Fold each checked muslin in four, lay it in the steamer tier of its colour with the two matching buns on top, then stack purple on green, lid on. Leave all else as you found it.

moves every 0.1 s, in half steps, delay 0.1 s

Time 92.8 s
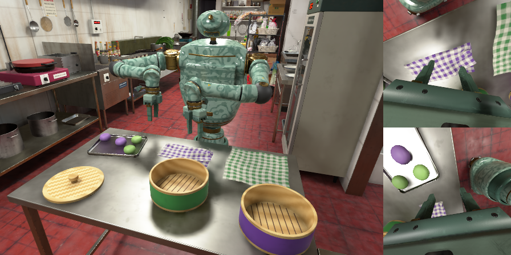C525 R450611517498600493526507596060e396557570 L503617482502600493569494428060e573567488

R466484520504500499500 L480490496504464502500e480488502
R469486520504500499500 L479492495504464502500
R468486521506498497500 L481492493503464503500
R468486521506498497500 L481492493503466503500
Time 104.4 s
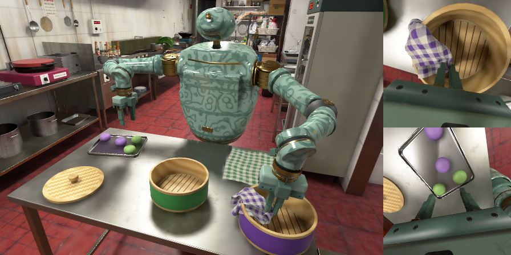C525 R428605488500600500543500590060e396553553 L559621369488599503596512477010e608567426

L543528491502498511500
L542526489502498511500
L542526489501500510500
L539524492502500509500
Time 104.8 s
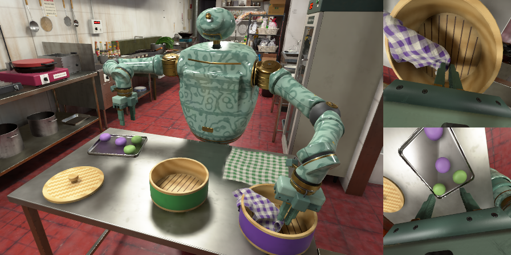C525 R428605488500600500543501590060e396553553 L568628366480598505595521477010e613570428

L531520493502500509510
L519512497
hold
hold
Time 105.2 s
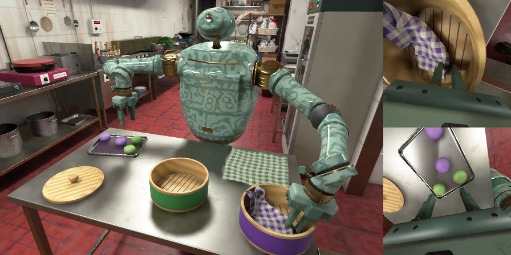C525 R428605488500600500543501590060e396553553 L573630366476597506594525478020e614571429

hold
hold
hold
hold
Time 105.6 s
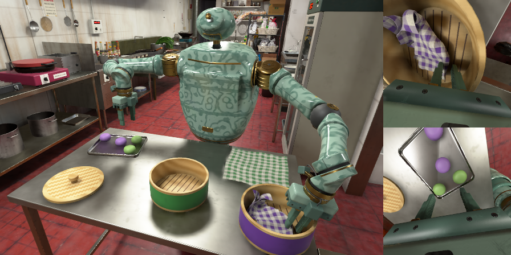C525 R428605488500600500543500590060e396553553 L573630366476597506594524478020e614571429

hold
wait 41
L503498500
L511498498499500496500
L520494495499500493500
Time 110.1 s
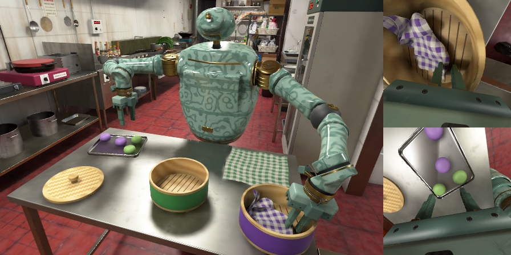C525 R428605488500600500543500590060e396553553 L574630365478597505595523477020e614571429

L514478498496500487500
L501460501495500483500
L491446511495500483500
L486442521495500483500
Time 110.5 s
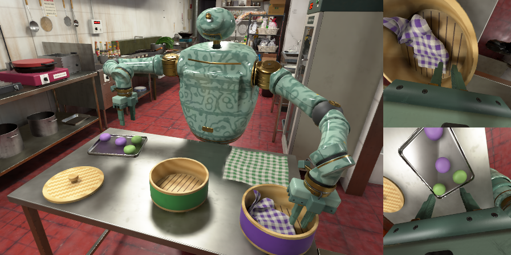C525 R428605488500600500543500590060e396553553 L575625365487599503596514477020e615569428

L484438530497500484500
L481436539498500486500
L486446535499500490500
L490466525500500494500
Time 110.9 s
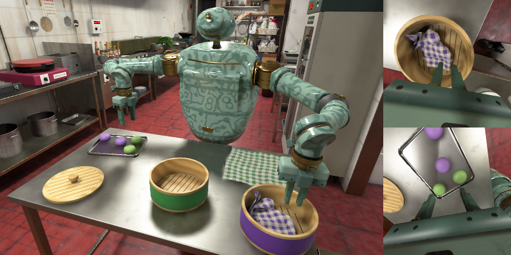C525 R428605488500600500543500590060e396553553 L571611372498600500597502477020e617563428

L496482514
hold
hold
hold
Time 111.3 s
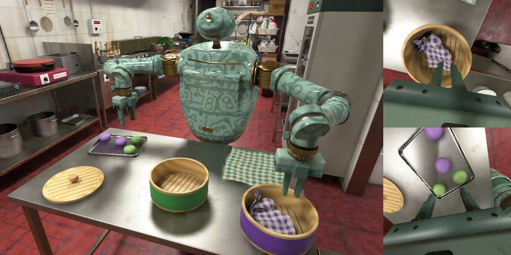C525 R428605488500600500543500590060e396553553 L570608374500600500597500477020e618560429

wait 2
L500508500500498500530
L502528496500494500500
L505552490500488500500
L506572486499482499500
